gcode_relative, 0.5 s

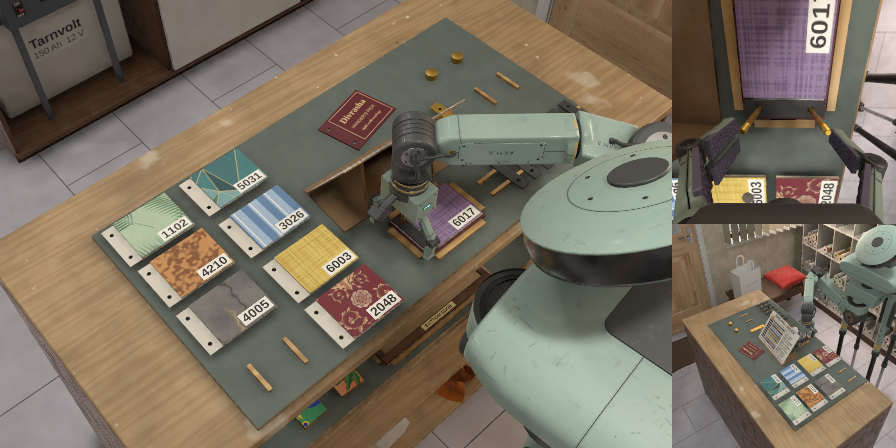R 519 -126 46, 0 0 -100, -100 10 0, 108. Base. Camera 31 569 1198, 41 -44 -80, -74 -68 -1

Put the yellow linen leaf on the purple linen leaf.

G91 G1 X50.6 Y108.2 Z9.6 A0.0 B0.0 C0.0 S104.6
